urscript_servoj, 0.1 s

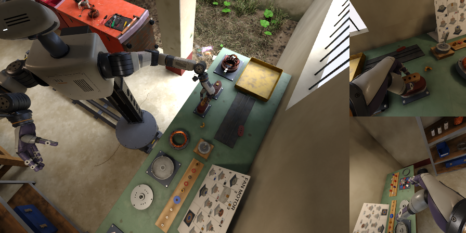R joints 94 41 -70 144 -128 98 -7, 454 -53 496, 53 73 -43, 66 -67 -33, 96, tips 15 -12 123, 21 106 124, 4 106 125, -13 107 122, -28 104 102. L joints -48 14 76 96 82 -61 -11, 96 647 125, 36 -26 -90, -60 -80 0, 9, tips 16 -30 124, 16 -63 125, 7 -45 62, -10 -42 56, -22 -42 51. Torso joints 813. Base. Camera 590 453 1082, -39 -1 -92, 8 100 -5
servoj([1.6338, 0.7121, -1.2261, 2.5097, -2.2383, 1.7167, -0.1276]) # right
rq_move(0) # right
set_thumb([0.015, -0.012, 0.123]) # right
set_index([0.021, 0.106, 0.124]) # right
set_middle([0.004, 0.106, 0.125]) # right
set_ring([-0.013, 0.107, 0.122]) # right
set_little([-0.028, 0.104, 0.102]) # right
servoj([-0.8328, 0.2445, 1.3207, 1.6820, 1.4320, -1.0682, -0.1937]) # left
rq_move(230) # left
set_thumb([0.016, -0.030, 0.124]) # left
set_index([0.016, -0.063, 0.125]) # left
set_middle([0.007, -0.045, 0.062]) # left
set_ring([-0.010, -0.042, 0.056]) # left
set_little([-0.022, -0.042, 0.051]) # left
set_torso([0.813])
set_base([0.000, 0.000, 0.0000])

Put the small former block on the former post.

servoj([-0.8209, 0.2413, 1.3084, 1.6653, 1.4274, -1.0574, -0.2113]) # left
rq_move(255) # left
set_thumb([0.017, -0.046, 0.119]) # left
set_index([0.018, -0.047, 0.120]) # left
set_ring([-0.010, -0.042, 0.057]) # left
set_little([-0.021, -0.042, 0.051]) # left
set_base([0.000, 0.000, -0.0001])
